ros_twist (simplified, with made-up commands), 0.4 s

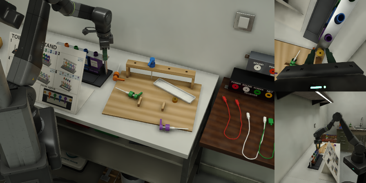R 414 -419 982, 0 0 -100, 99 -12 0, 37. Base. Camera -1065 -189 2095, 71 -19 -67, -25 -97 1

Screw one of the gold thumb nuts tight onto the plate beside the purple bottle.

twist: {linear: {x: 0.002, y: -0.001, z: 0.000}, angular: {x: 0.00, y: 0.01, z: 1.46}}
gripper: {position: 0.021}
cmd_vel: {linear: {x: 0.000, y: 0.000}, angular: {z: 0.000}}
